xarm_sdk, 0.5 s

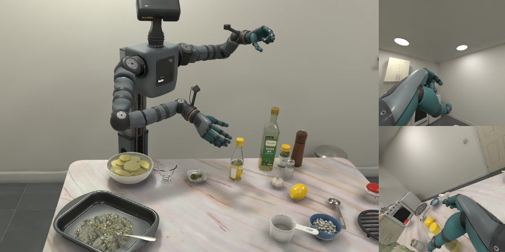R 532 -98 225, 74 58 -34, 62 -79 0, 96, tips 15 -12 123, 21 106 124, 4 106 125, -13 107 122, -28 104 102. L 497 202 518, 76 -56 -33, -55 -28 -79, 34, tips 15 -13 125, 15 -80 125, 6 -44 74, -10 -40 66, -21 -39 59. Camera 1194 -1231 889, -54 72 -45, 78 62 6
right.set_servo_cartesian([532.0, -97.7, 225.3, 179.8, -70.0, 38.2])
right.set_gripper_position(850)
right.move_thumb(15.0, -12.0, 123.1)
right.move_index(21.1, 105.7, 124.2)
right.move_middle(4.0, 106.4, 125.3)
right.move_ring(-12.5, 106.7, 121.6)
right.move_little(-28.1, 104.4, 102.2)
left.set_servo_cartesian([497.1, 202.4, 518.4, -112.9, -31.3, -113.9])
left.set_gripper_position(301)
left.move_thumb(15.1, -13.1, 124.6)
left.move_index(15.1, -80.4, 125.5)
left.move_middle(5.9, -43.8, 74.1)
left.move_ring(-9.8, -40.1, 66.2)
left.move_little(-21.0, -38.8, 59.4)

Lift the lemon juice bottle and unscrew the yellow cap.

right.set_servo_cartesian([521.4, -97.7, 201.6, 179.9, -70.0, 38.1])
right.move_ring(-12.6, 106.7, 121.6)
right.move_little(-28.2, 104.3, 102.2)
left.set_servo_cartesian([474.0, 142.4, 490.6, -118.7, -16.5, -125.9])
left.move_thumb(15.2, -13.0, 124.6)
left.move_index(15.2, -80.6, 125.4)
left.move_middle(5.9, -43.8, 74.0)
left.move_ring(-9.8, -40.2, 66.5)
left.move_little(-21.4, -38.7, 59.4)
